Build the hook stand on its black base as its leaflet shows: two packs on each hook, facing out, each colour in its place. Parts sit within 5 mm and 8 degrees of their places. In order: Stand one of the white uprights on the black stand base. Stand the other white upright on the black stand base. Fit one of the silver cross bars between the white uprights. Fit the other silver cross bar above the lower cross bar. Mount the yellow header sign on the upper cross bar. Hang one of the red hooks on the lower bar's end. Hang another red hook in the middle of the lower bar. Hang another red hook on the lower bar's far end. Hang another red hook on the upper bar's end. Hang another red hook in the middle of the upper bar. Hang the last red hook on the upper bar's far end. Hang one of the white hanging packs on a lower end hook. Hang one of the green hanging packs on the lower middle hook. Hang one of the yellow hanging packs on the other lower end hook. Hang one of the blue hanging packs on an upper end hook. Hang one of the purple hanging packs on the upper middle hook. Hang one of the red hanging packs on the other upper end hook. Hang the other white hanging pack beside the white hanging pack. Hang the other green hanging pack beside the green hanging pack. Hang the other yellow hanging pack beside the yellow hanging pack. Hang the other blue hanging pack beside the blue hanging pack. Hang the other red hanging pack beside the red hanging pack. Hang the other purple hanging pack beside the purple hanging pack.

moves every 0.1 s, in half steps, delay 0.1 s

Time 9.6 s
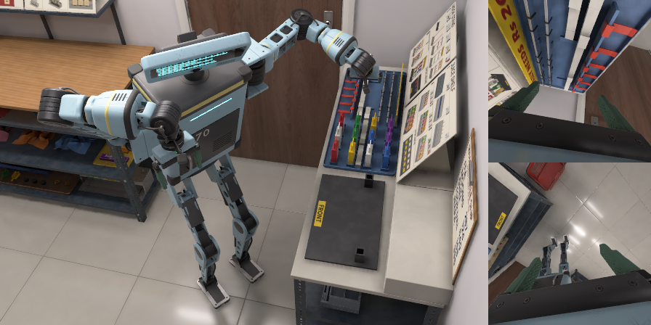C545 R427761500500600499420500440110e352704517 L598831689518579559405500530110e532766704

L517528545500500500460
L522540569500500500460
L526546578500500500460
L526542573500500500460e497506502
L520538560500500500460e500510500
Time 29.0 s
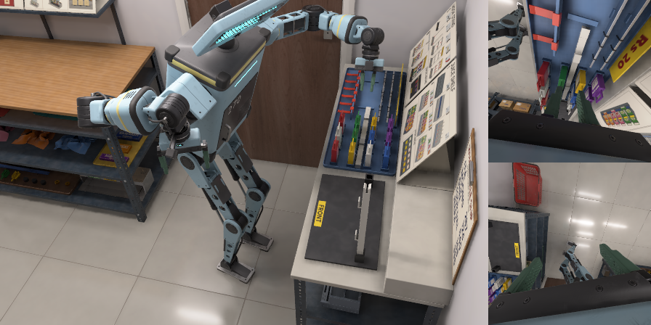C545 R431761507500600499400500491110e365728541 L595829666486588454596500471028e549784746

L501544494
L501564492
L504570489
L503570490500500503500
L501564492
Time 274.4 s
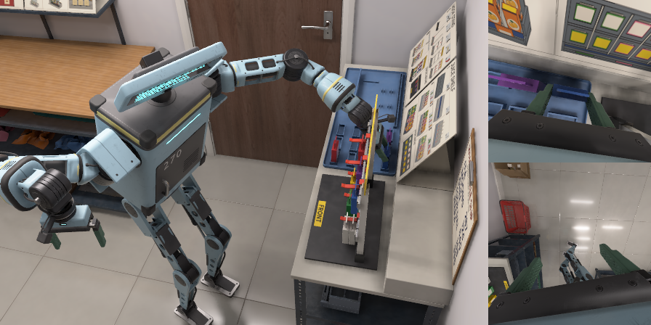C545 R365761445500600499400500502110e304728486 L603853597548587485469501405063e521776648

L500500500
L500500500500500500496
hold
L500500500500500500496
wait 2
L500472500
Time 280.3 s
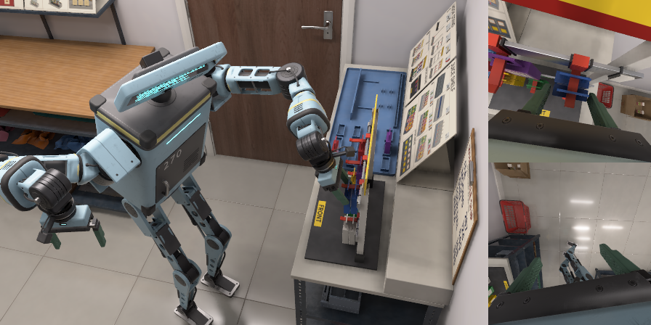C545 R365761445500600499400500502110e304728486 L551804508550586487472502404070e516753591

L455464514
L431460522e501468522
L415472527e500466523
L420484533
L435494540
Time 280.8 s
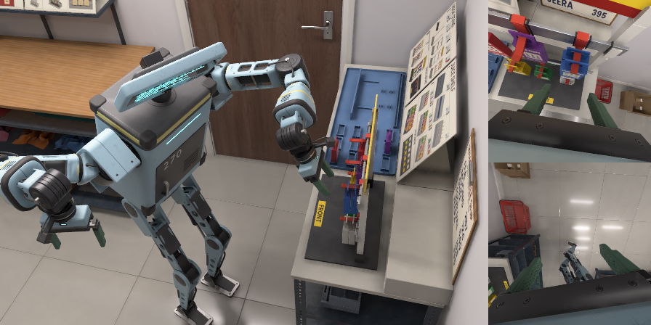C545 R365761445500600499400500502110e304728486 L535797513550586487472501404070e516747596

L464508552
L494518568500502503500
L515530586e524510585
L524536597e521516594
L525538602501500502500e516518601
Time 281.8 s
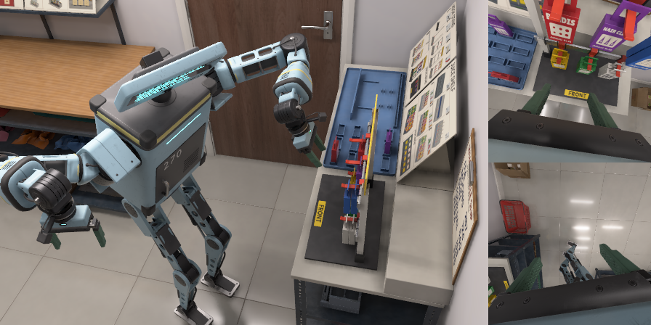C545 R365761445500600499400500502110e304728486 L536811559547587486471501404070e522754639

L526538601501500502500e470526603
L523536600e462528599
L521538604
L520538603502500499500
L519538604
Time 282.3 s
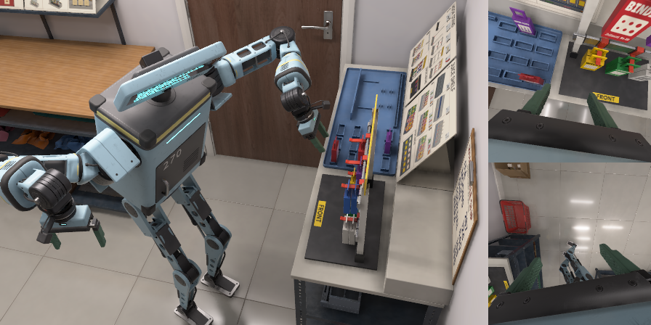C545 R365761445500600499400500502110e304728486 L542822586546587486471500404070e512762667

L516538604
L513534596499500498500
L513534583
L518542559502500499500
L524550535
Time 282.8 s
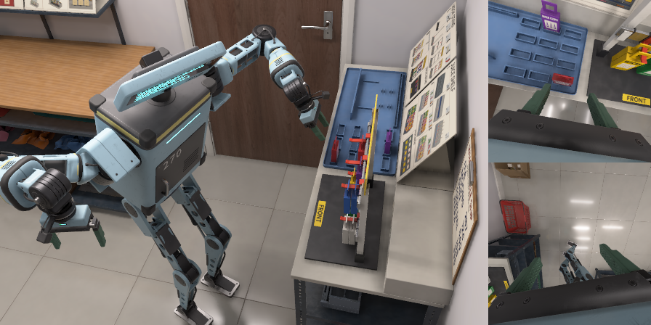C545 R365761445500600499400500502110e304728486 L545830609547587485470500405070e494771689

L524546512
L522536499
L512522496
hold
hold
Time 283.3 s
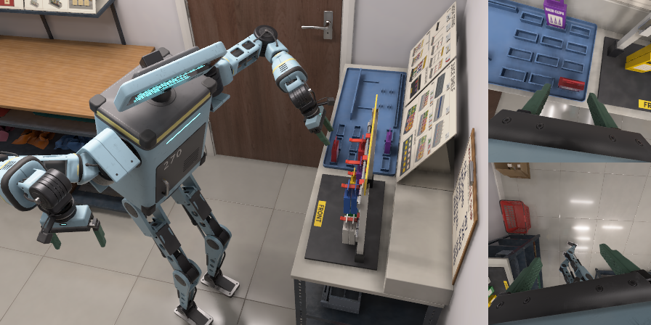C545 R365761445500600499400500502110e304728486 L550841613547587486470501405070e495772689

hold
L506516495497502500500
L512534489
L516542488499502498500
L519540488
L517534492
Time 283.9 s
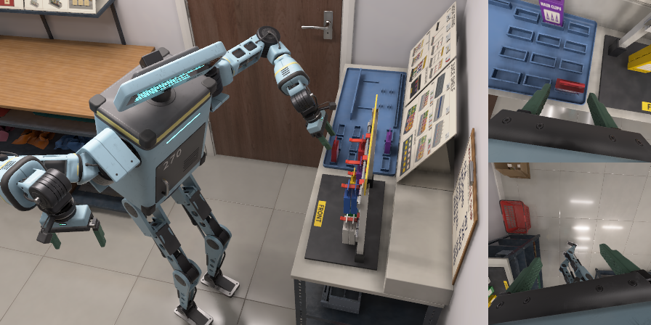C545 R365761445500600499400500502110e304728486 L552847612548587485469500405070e497772686

L514526495
L508514497
L503506500
hold
L500500500498500501496
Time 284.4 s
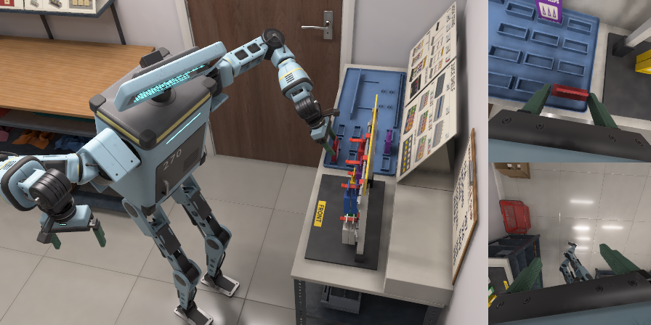C545 R365761445500600499400500502110e304728486 L555853611548586485469500405070e501772683

hold
L500500500500500500496
hold
L500500500500500500496
hold
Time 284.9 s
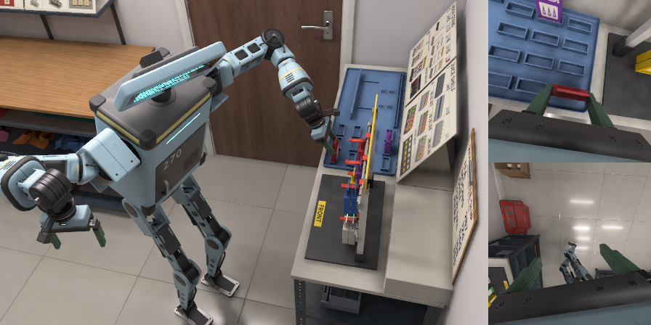C545 R365761445500600499400500502110e304728486 L555853611548586484469500405062e501772683

L500500500500500500496
hold
L500500500500500500496
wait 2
L500474500
L500444500
L500418500
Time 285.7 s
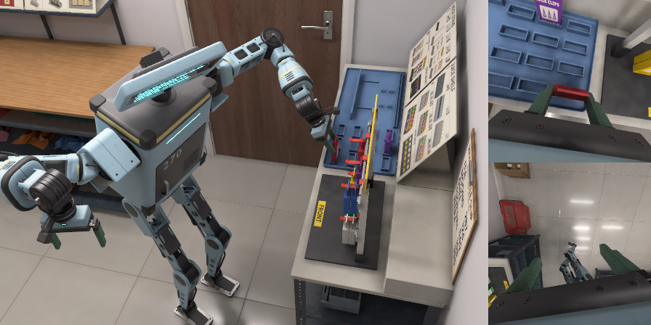C545 R365761445500600499400500502110e304728486 L555851611548586484469500405058e500772683

L498404501
L498402501
L499408496
L498428487
L495448476
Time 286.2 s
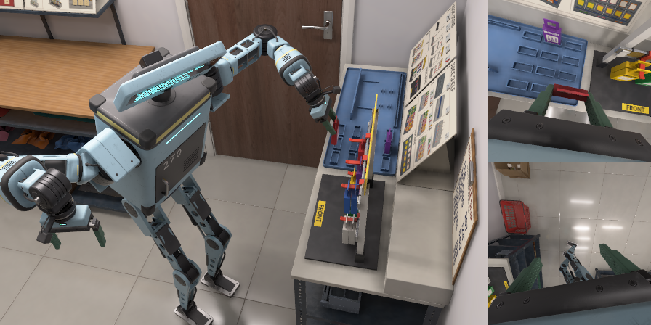C545 R365761445500600499400500502110e304728486 L555824610548586484469499405058e496770688

L492460456
L486464435502498499500e546476455
L481462416e556466438
L481456409500498500500e556460425
L478458409e551458421
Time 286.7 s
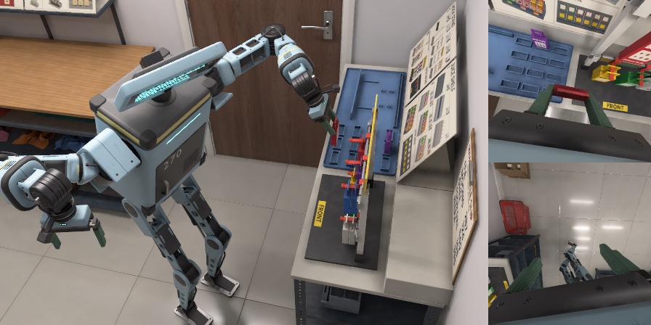C545 R365762445500600499400500502110e304728486 L552814594548586485470501405058e505765678

L478456409500498500500e546458418
L479460413
L482466421
L490472440
L498482454
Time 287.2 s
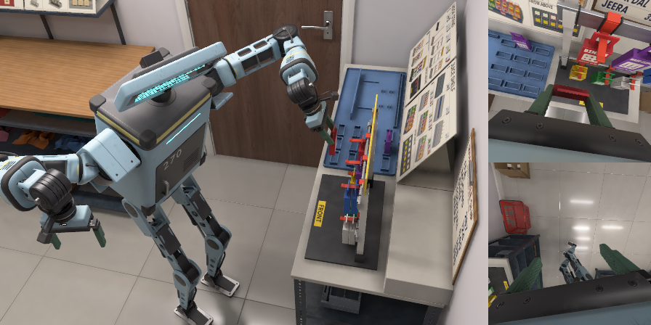C545 R365762445500600499400500502110e304728486 L547803571548587486471501404058e516755657

L520494460
L539502463500498500500
L543508470e509496468
L534506479e505494476
L519502488
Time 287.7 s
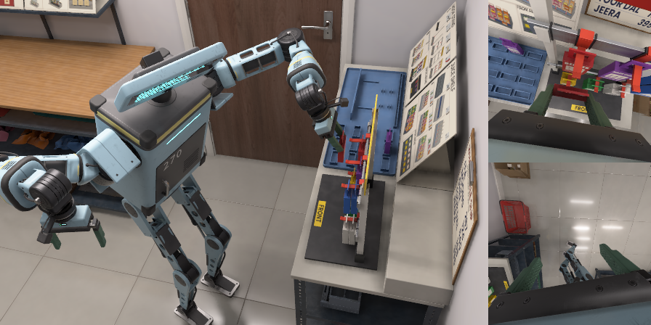C545 R365762445500600499400500502110e304728486 L554802563548587487472501404058e520753646

hold
hold
hold
L516500498
L531502491
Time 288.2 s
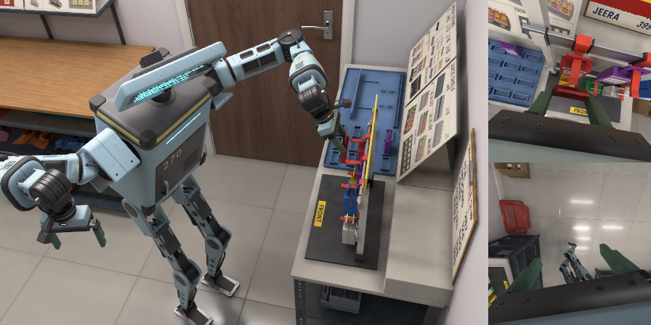C545 R365761445500600499400500502110e304728486 L556803561548586487472501404058e520752644

L533504490498500501500
L527504492
L521502494
L514502495
L508506497
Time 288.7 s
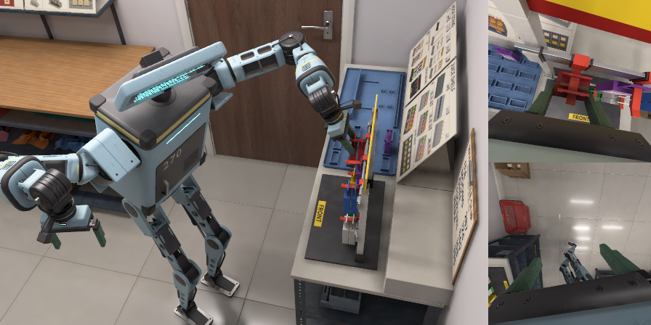C545 R365761445500600499400500502110e304728486 L564803559548587486472500404058e521753642

L504510499
hold
hold
hold
L500500500500500500512
hold
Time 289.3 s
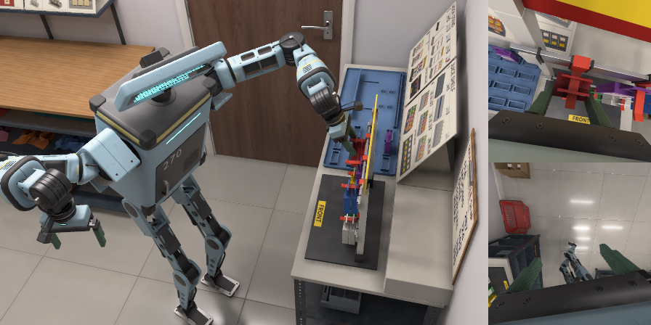C545 R365761445500600499400500502110e304728486 L564805559548587486472500404058e521754641

hold
hold
hold
hold
L479484506
L457468513
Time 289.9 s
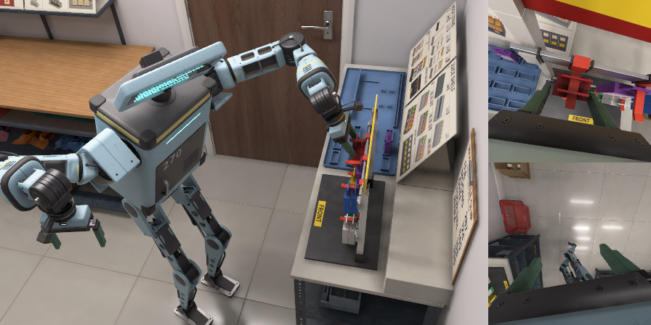C545 R365761445500600499400500502110e304728486 L564805559548587486472500404070e521754641

L435462520e489476528
L421468525502500499500e489480528
L423480528e490490530
L438490527
L468504527
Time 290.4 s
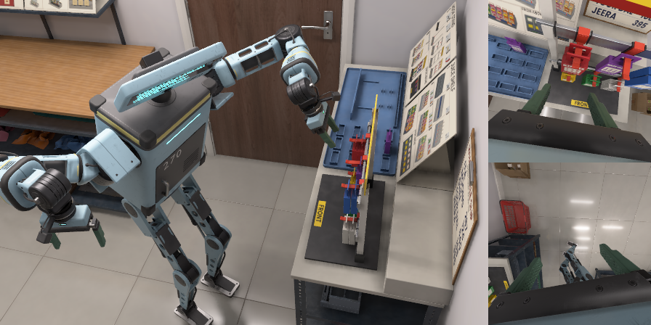C545 R365761445500600499400500502110e304728486 L546797565549586487472501404070e519750648

L499512531
L531526541
L557536555
L570544562
L572546566500502500500e480530553
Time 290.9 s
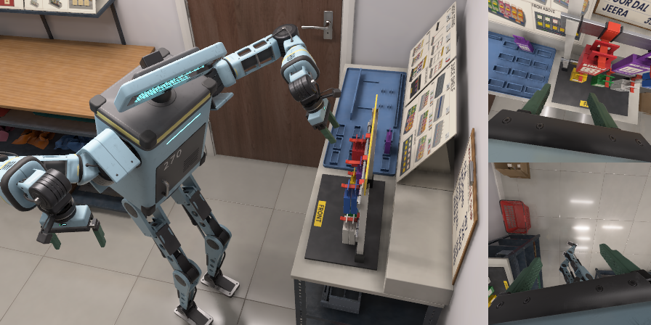C545 R365761445500600499400500502110e304728486 L551803576548587487472501404070e516755658

L572546566e479524546
L572544566e480522540
L572544566
L572546566500500500500
L572546566
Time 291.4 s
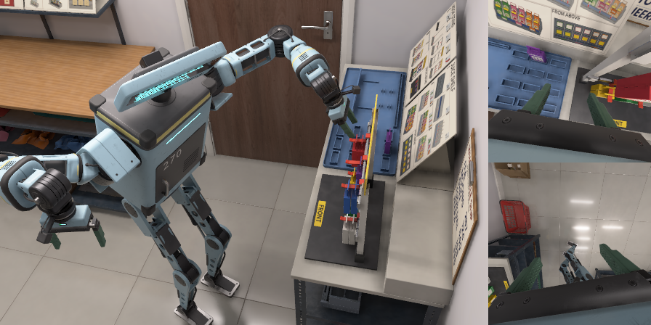C545 R365761445500600499400500502110e304728486 L571815594548587486471501404070e511762669

L572544566500502500500
L571544564
L570544562
L565542556
L560540550500500500500e507504490
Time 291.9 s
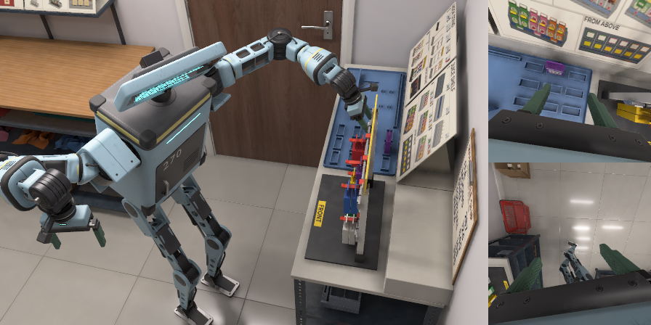C545 R365761445500600499400500502110e304728486 L590828612548587486470501405070e509767672

L553546533e516502475
L545550516
L534546502
L520540497
L511518494
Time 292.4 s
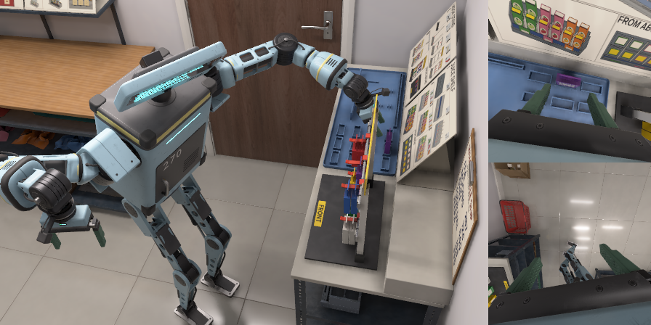C545 R365761445500600499400500502110e304728486 L601839618547587486470501405070e513769666

L503506498
hold
hold
L510516500
L520532500
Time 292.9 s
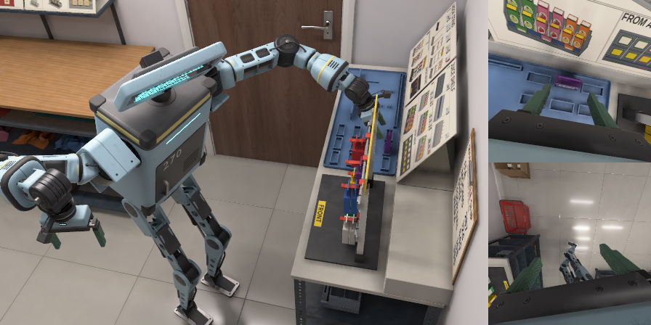C545 R365761445500600499400500502110e304728486 L602841618548587486470501405070e514770664

L525542496498500501500
L522540493
L518536494
L514526495
L508514497
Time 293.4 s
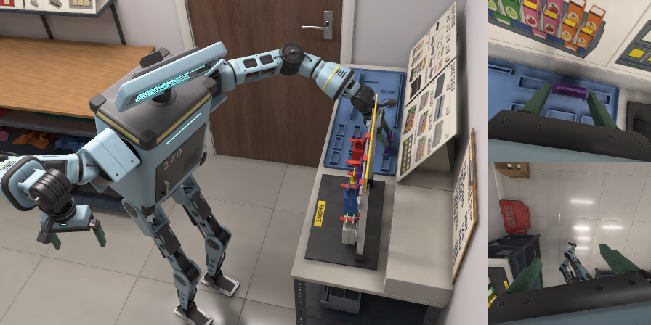C545 R365761445500600499400500502110e304728486 L608852617547587485470500405070e518775656

hold
hold
L500500500500500500496
hold
L500500500500500500496
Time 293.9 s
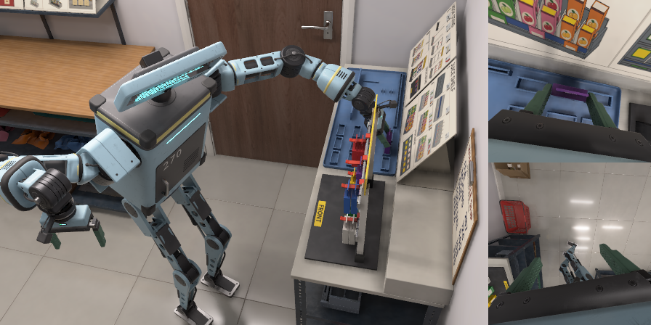C545 R365761445500600499400500502110e304728486 L609853616548587485470500405066e518776655

hold
L501500502500500500496
hold
L500500500500500500496
hold
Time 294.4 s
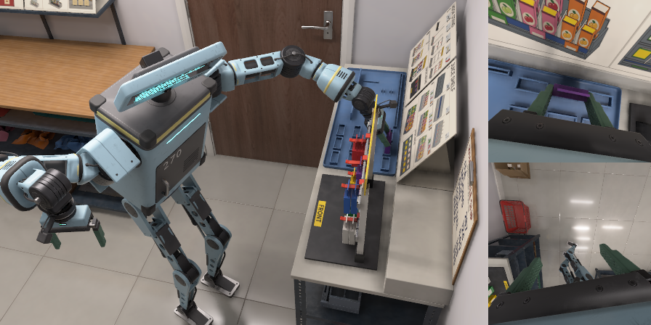C545 R365761445500600499400500502110e304728486 L609853617548587485470500405059e518776655

L500500500500500500496
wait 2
L500470500
L500438500
L498408501e493458523
L497398500e491456522
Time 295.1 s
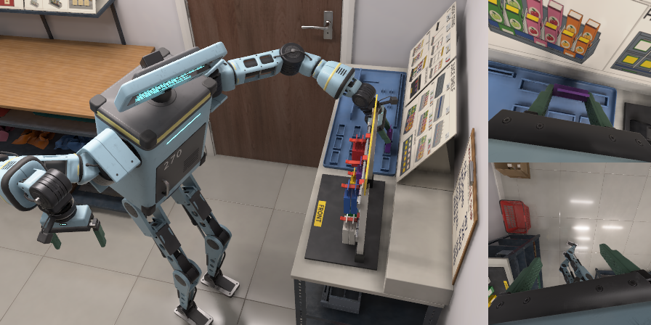C545 R365761445500600499400500502110e304728486 L609848616548587485470500405058e518774657

L492396496e490462523
L482408489e490468520
L462432473
L440456458
L423480448
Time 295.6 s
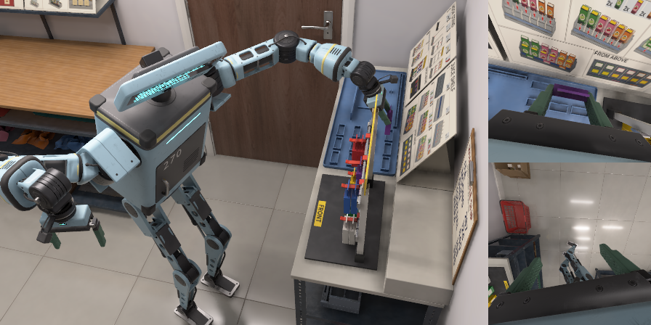C545 R365761445500600499400500502110e304728486 L606823615548587485470500405058e515764663

L414482440499502498500
L409486436
L409484436
L409484433498500501500e502490496
L409484433e506484488
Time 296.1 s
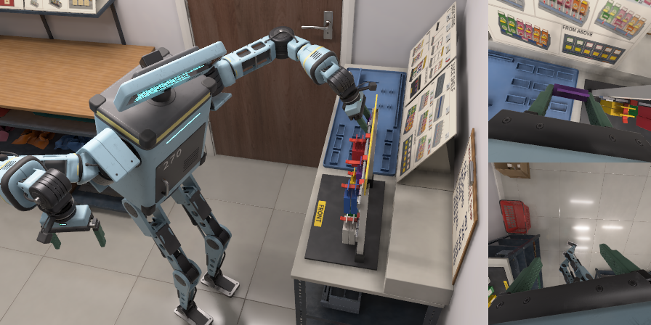C545 R365761445500600499400500502110e304728486 L582817597548586484469500405058e512763668

L411482432500500500500e510482480
L414478430e516482465
L421478422500498500500e523478450
L430476418e526474432
L437472410500498500500e526464418
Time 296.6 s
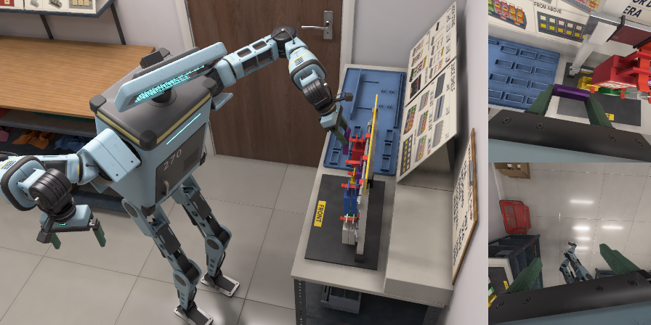C545 R365761445500600499400500502110e304728486 L559812578549586485470500405058e515758661

L441472406501498502500
L447470404
L453474405
L463474415
L476480428501500502500e500476420
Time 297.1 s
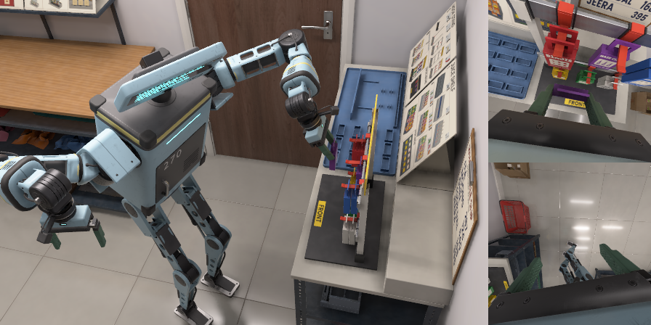C545 R365762445500600499400500502110e304728486 L544804553549586486472501404058e521750637

L501490439
L527500447
L539508463
L536506475
L522502489
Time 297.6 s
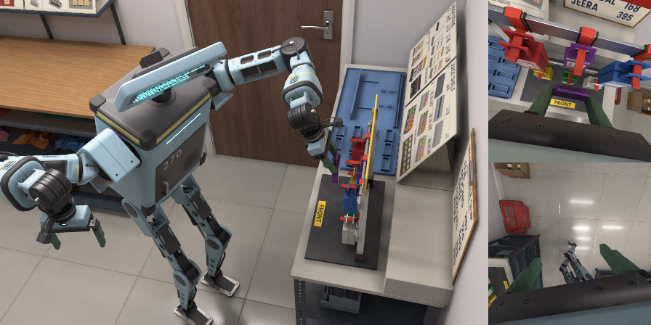C545 R365762445500600499400500502110e304728486 L547802538548587487472501404058e521748621

hold
L500500500
hold
hold
hold
L513502498
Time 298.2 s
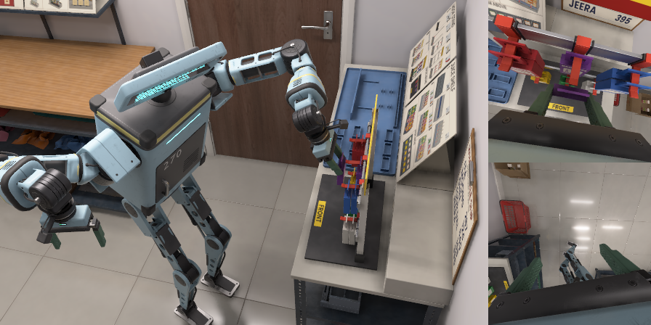C545 R365761445500600499400500502110e304728486 L549802536548587487472501404058e521749620

L527504492
L531506491
L527504492499500498500
L520504493
L514504495
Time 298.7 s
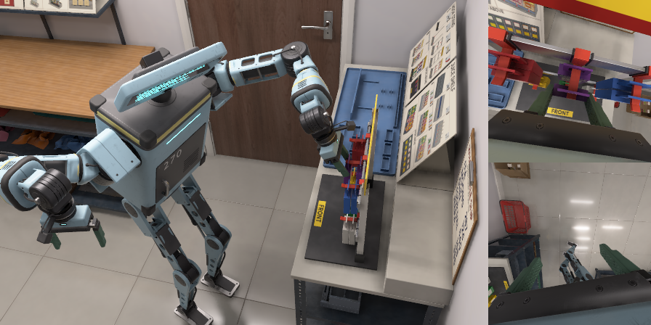C545 R365761445500600499400500502110e304728486 L555803534548587487472501404058e522750618

L508506497
L504508499e499496496
hold
hold
hold
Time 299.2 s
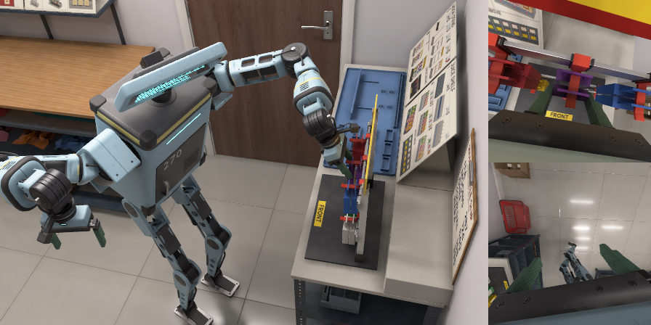C545 R365762445500600499400500502110e304728486 L557805534549586487472501404058e522750617

L500500500
L500500500500500500512
hold
hold
hold
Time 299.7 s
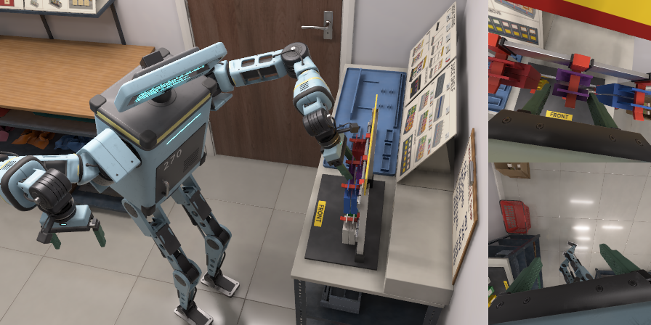C545 R365761445500600499400500502110e304728486 L557805534549586487472501404070e522750617

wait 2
L510480497
L519458495501500502500
L524450492
L526456491
L524474492
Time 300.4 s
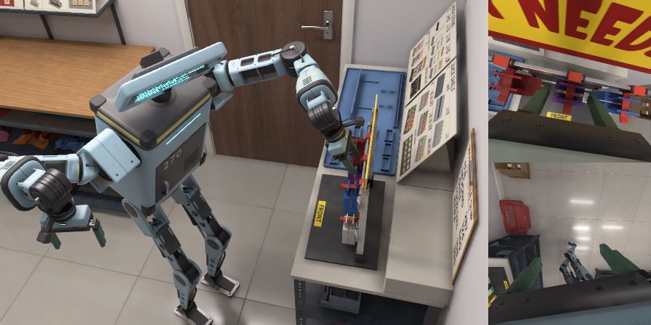C545 R365761445500600499400500502110e304728486 L561797533548587487472501404070e521748615

L521490494
L519500495
L516500495
L510500497500500500500
hold
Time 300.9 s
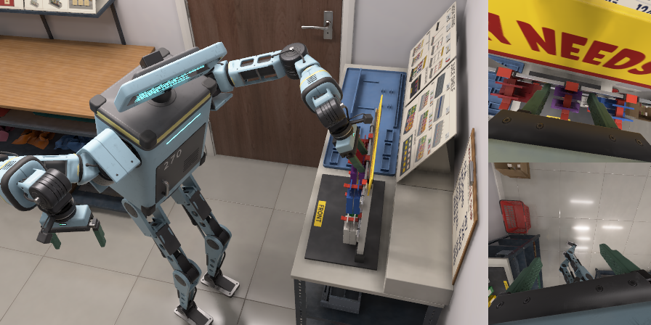C545 R365761445500600499400500502110e304728486 L566794531548587487472501404070e521748612

hold
L504502499500500500500
hold
hold
hold
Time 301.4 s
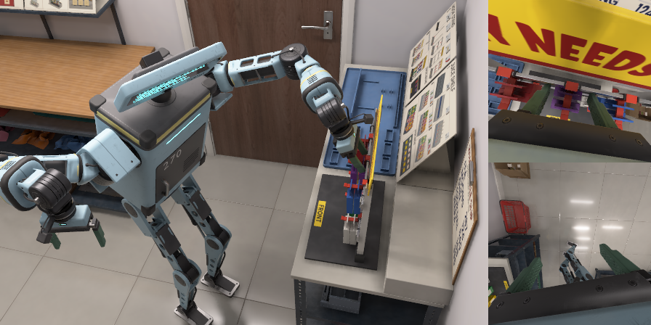C545 R365761445500600499400500502110e304728486 L566794531547587488472501404070e520748612

L500500500
L497500502
L495500504
L492500503
L494500502
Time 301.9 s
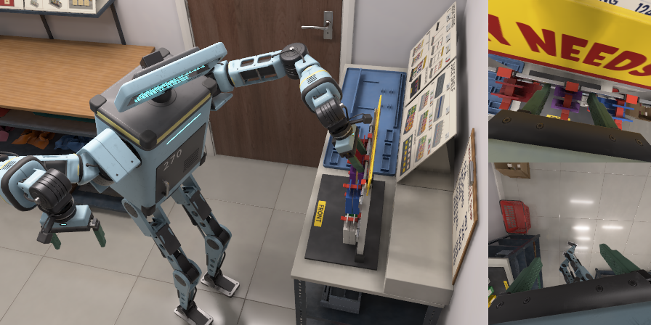C545 R365761445500600499400500502110e304728486 L565794531548587487472501404070e521748613

L494500502
L493500500
L490498503
L473488508e497482512
L454478515
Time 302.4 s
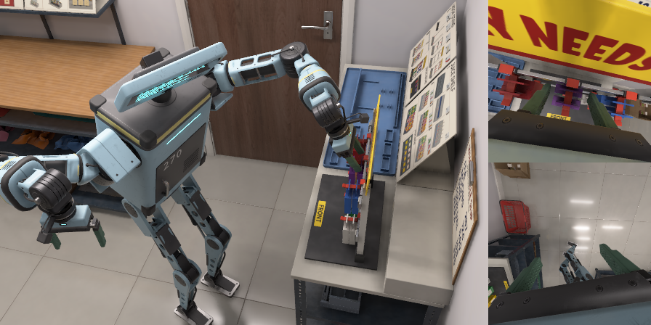C545 R365761445500600499400500502110e304728486 L563794532548587487472501404070e521748614

L433466521
L417462526
L408464527500500500500
L406470529e491470524
L412476527
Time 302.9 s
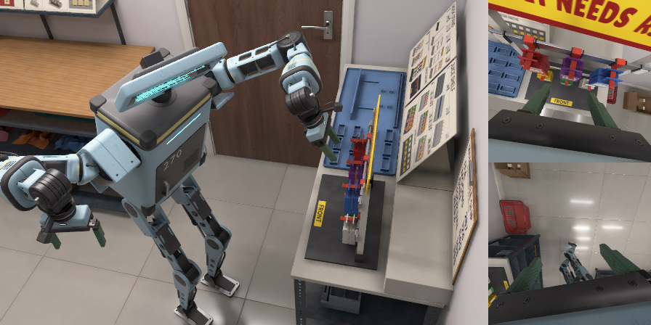C545 R365761445500600499400500502110e304728486 L545786537548587487472501404070e519741621

L421482525
L442488519
L461492512
L479496506
hold
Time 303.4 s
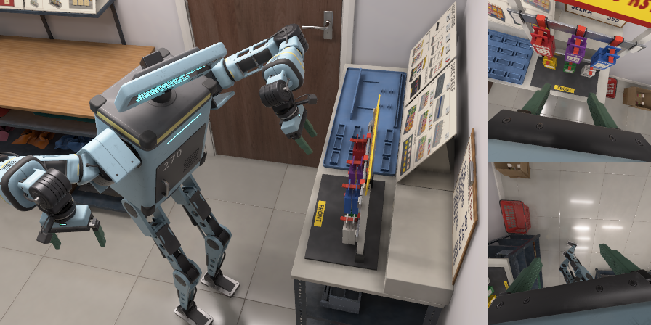C545 R365761445500600499400500502110e304728486 L526781543548587487472501404070e517736624

hold
hold
L521514511
L543528523
L563540537e509528546
L574546544e506530554
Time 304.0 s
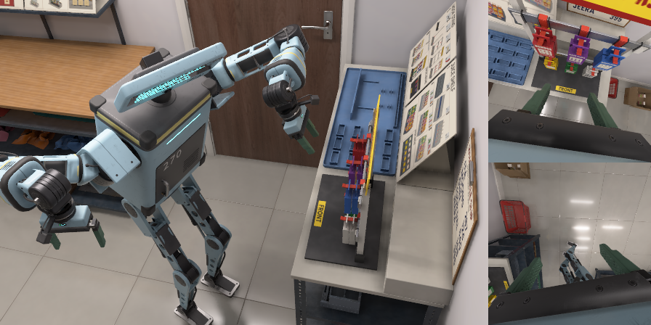C545 R365762445500600499400500502110e304728486 L528783544548587487472501404070e518739627

L577550545
L574548542
L567542539500500497500
L559538535
L546530528
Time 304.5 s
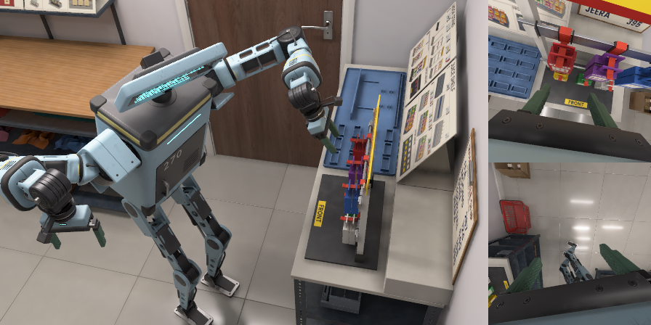C545 R365761445500600499400500502110e304729486 L549796557548587487472501404070e520748640

L532520519
L516510508
hold
L500500500
hold
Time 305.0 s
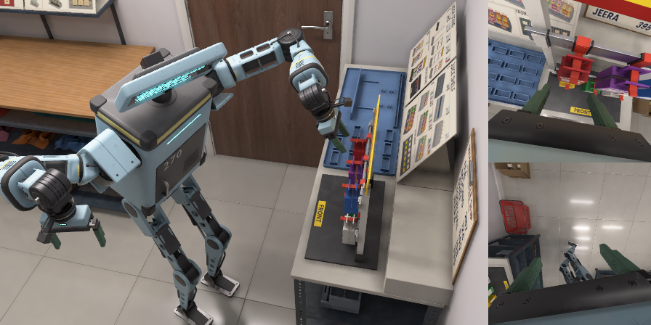C545 R365761445500600499400500502110e304728486 L556801561548587487472502404070e520752644

L503502500
L521506494499500498500e501498492
L538510487498498497500e503502488
L539514485e504502485
L532514489
L518506494
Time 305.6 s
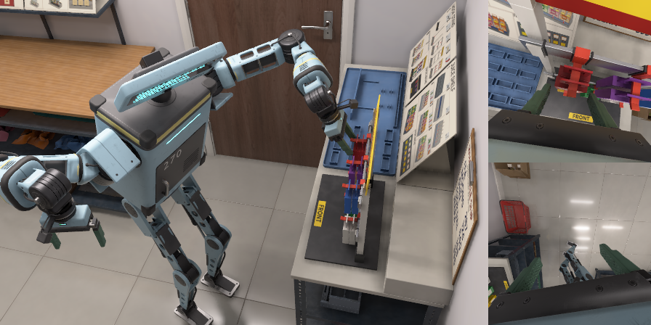C545 R365761445500600499400500502110e304728486 L562804559550586487473501404070e521752642

hold
L500500500
L500500500500500500496
hold
L500500500500500500496
